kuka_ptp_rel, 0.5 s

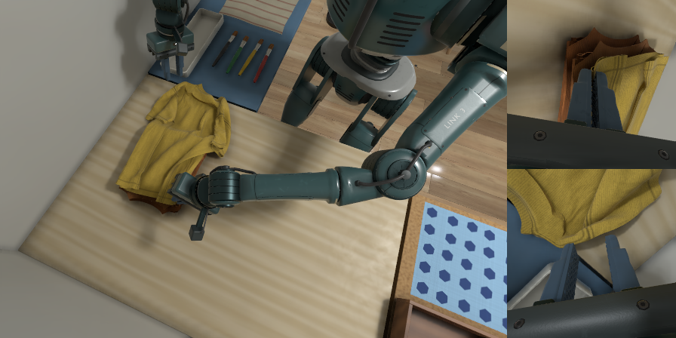R joints 48 86 -61 122 -110 69 -44, 387 -385 99, 25 -2 -97, 96 -13 25, 29. L joints 68 2 -79 50 -104 45 -114, 625 -102 65, 34 -55 -77, 26 -73 63, 3. Torso joints 399. Base. Camera 631 146 684, -29 -25 -93, -68 74 1

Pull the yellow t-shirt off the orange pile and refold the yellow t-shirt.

R: PTP_REL {A1 4.31, A2 -12.04, A3 2.36, A4 -11.78, A5 1.42, A6 13.29, A7 11.54}
R: GRIP(32.5)
L: GRIP(0.0)
